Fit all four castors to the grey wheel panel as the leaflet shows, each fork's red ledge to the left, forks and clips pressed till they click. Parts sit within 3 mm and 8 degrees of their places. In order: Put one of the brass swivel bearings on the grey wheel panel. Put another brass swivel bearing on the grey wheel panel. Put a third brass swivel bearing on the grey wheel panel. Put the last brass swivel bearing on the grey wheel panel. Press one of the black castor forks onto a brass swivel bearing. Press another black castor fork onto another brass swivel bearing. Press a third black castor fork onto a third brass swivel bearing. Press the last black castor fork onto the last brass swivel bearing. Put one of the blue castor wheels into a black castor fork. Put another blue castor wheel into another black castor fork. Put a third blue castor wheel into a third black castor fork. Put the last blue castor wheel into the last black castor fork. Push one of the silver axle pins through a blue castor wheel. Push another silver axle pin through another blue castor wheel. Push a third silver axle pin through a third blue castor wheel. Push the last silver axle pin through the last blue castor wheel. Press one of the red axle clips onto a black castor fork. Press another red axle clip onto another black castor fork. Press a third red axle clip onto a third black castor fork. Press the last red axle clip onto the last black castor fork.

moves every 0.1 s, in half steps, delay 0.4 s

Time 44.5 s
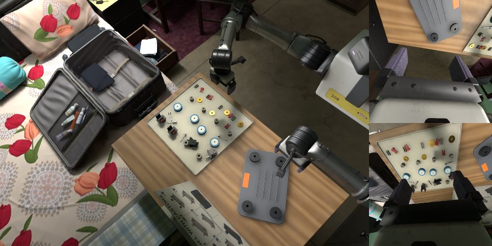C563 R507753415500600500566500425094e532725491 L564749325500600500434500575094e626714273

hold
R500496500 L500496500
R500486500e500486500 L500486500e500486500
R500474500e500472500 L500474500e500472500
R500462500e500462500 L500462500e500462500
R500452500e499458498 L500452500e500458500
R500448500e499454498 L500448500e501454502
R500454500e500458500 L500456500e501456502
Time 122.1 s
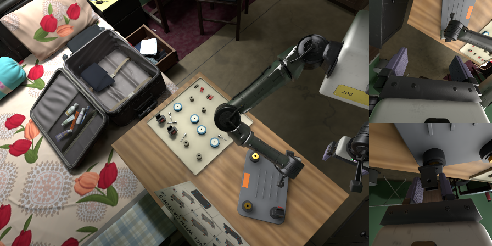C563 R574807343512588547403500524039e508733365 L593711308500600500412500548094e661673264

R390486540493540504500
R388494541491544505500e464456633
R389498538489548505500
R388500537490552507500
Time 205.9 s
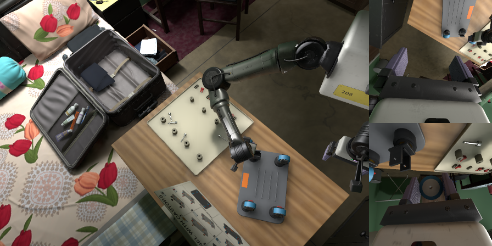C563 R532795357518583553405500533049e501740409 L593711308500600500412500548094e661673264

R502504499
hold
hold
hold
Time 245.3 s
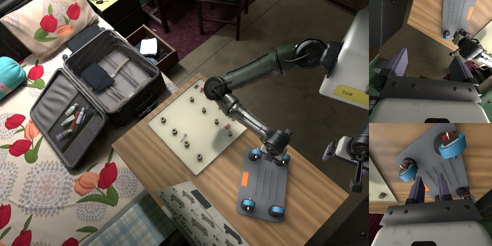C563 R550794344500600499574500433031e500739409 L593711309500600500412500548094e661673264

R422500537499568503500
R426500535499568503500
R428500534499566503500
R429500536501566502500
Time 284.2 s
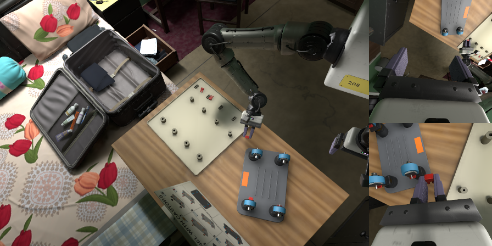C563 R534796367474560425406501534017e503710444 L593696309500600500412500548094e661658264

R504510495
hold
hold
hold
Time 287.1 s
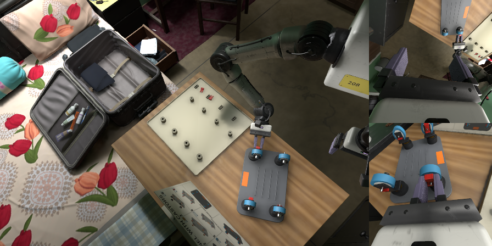C563 R544806357478533408403500523017e511733437 L593696309500600500412500548094e661658264

R502510499
R502504499
R502500499
R502498499
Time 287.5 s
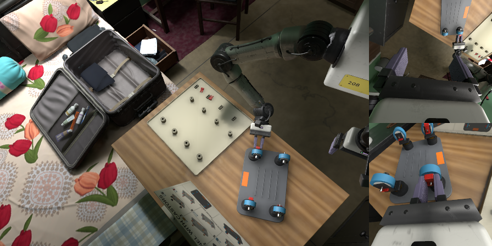C563 R544806356478531408403500523017e511733437 L593696309500600500412500548094e661658264

hold
hold
hold
R499500498
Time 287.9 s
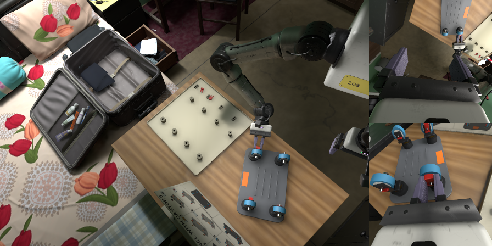C563 R544806356478534408403500523017e510732437 L593696309500600500412500548094e661658264

R499500498500500500512
hold
hold
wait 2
R501490502
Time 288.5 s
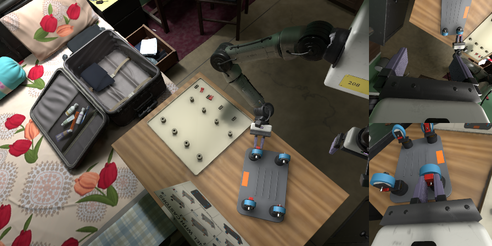C563 R544806356478534408403500523017e511732437 L593696309500600500412500548094e661658264

R499474503502502499517
R489454514504506500500
R476444532510514497500
R455456566519530493500
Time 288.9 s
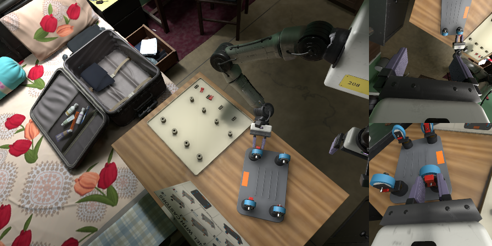C563 R544805356478534409403500523029e510732438 L593696308500600500412500548094e661658264

R436476591526546489500
R432492600529554485500
R437500597528556481500
R442502590528556477500
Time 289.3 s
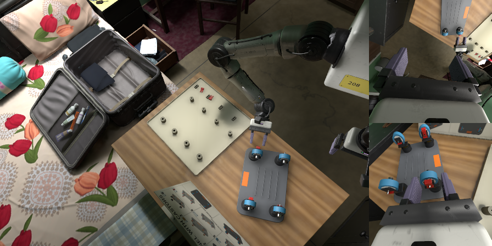C563 R541797360474538411404500528046e508725441 L593696308500600500412500548094e661658264

R445504586526556476500
R447506585524556472500
R452506583520558469500
R454504582515558468500
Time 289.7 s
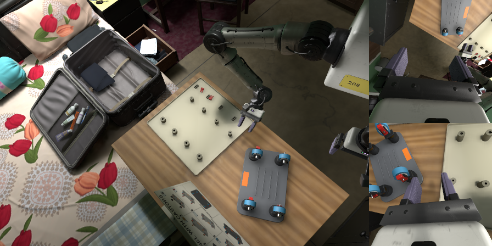C563 R528794380450558436421500561046e505710447 L593696308500600500412500548094e661658264

R456506581512556467500
R458506580510556466500
R457508578506556463500
R458512580503556462500
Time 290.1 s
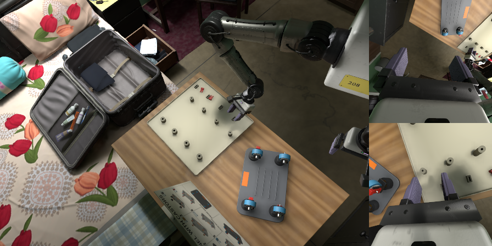C563 R516795398445578471453500588046e503697450 L593696308500600500412500548094e661658264

R456518581499556462500e508456512
R458530580493554465500
R459542577491552469500
R468550561492542475500
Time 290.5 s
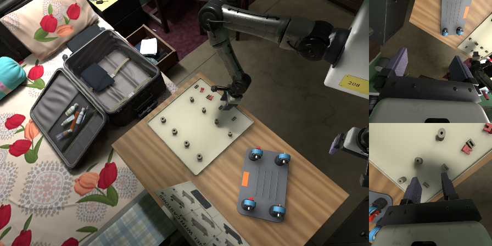C563 R507796416461592497494500600046e503683451 L593696308500600500412500548094e661658264

R477552539493532481500
R487552522493524486500
R493544513495516491500
R498530505497510495500
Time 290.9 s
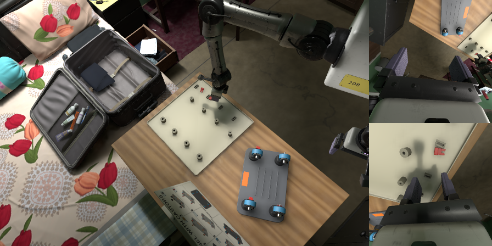C563 R497803433487599505535500594046e504678452 L593696309500600500412500548094e661658264

R499514503
hold
hold
hold
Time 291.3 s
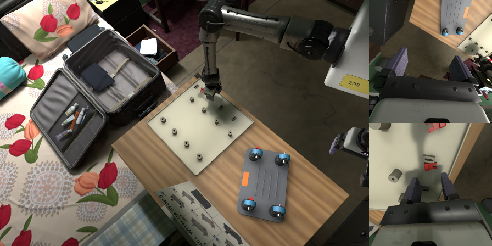C563 R493814439499600501552500585046e503688451 L593696308500600500412500548094e661658264

hold
R500504500
R500508500500502500500
R500518500500504500500
R498524501500506500500
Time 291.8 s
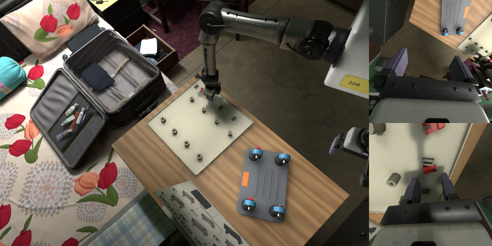C563 R493815439500600500553500585046e503688451 L593696308500600500412500548094e661658264

R498528501
R498526501500502500500
R500520500
R500512500
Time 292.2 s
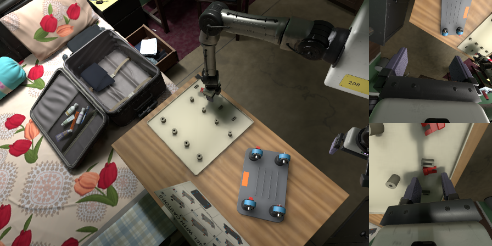C563 R493817439500600500554500584046e503690451 L593696308500600500412500548094e661658264

hold
hold
R498500501500500500460
R500500500500500500460
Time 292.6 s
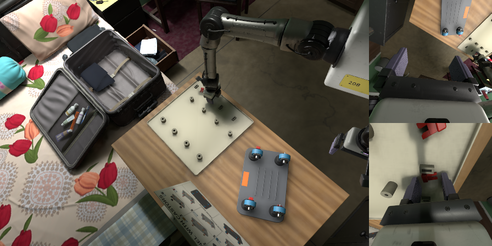C563 R493822440500600500556500583046e503696450 L593696308500600500412500548094e661658264

R500500500500500500460
hold
R500500500500500500460
R500500500500500500464
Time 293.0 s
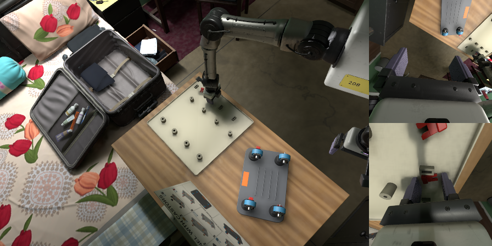C563 R493823440500600500556500583046e503697450 L593696308500600500412500548094e661658264

hold
hold
hold
hold
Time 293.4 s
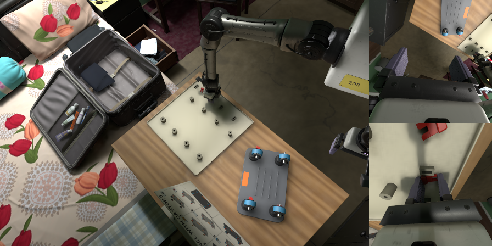C563 R493823440500600500556500583030e503697450 L593696308500600500412500548094e661658264

R500488500
R501472497
R499452480500502500500
R500442455499506498500
R501450419499510498500
R503468391500512500500
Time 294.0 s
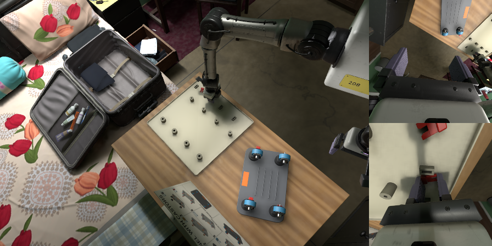C563 R493822440500600500556500583029e503696451 L593696308500600500412500548094e661658264

R503484377500514500500
R503494377500516500500
R500500377500516500500
R500506377500514500500
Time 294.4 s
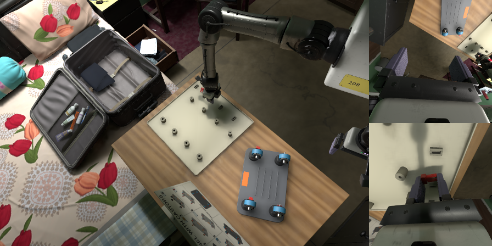C563 R493811427500600500561500579029e502687450 L593696309500600500412500548094e661658264

R500520381500514500500e503590471
R500532390500512500500
R502548425500508500500
R500554455498506501500
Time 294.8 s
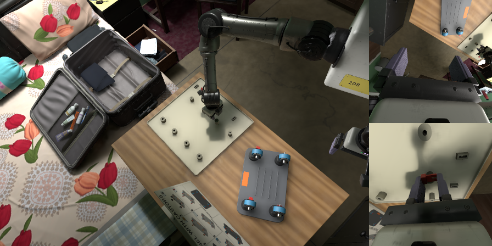C563 R493809403500600500568500573029e502695448 L593696309500600500412500548094e661658264

R499546485
R501530497
R501514502
hold
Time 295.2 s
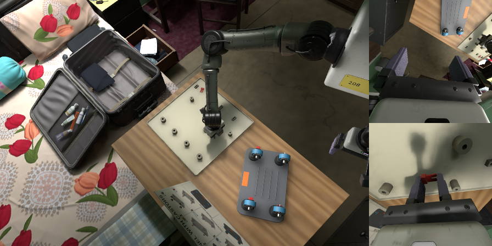C563 R494816381501600501574499567029e503714440 L593696308500600500412500548094e661658264

hold
R500500500500500500512
hold
hold
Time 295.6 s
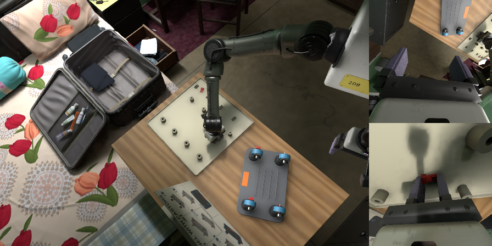C563 R494823379500600500575500566029e505721437 L593696308500600500412500548094e661658264

hold
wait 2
R500498500
R500488500
R500478500500496500500
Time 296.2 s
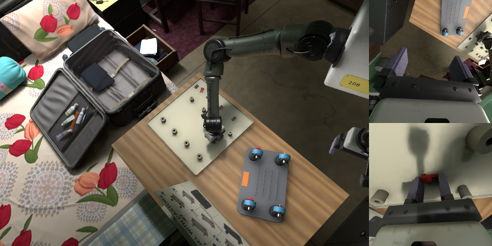C563 R494823379500600500575500566041e505721437 L593696308500600500412500548094e661658264

R496468502498480496500
R495464503495464494493
R494464505494450492500
R492466511493442490500
